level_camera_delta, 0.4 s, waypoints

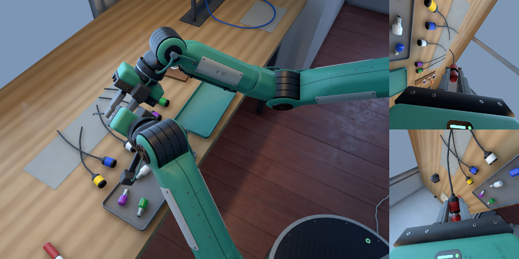R -194 572 480, -64 66 -40, 71 71 4, 25. L -176 555 447, -56 51 65, -65 -76 4, 21. Camera 1578, 0 80 61, 100 0 0

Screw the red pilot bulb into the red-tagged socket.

R500501499501500500489 L501499500443553566495
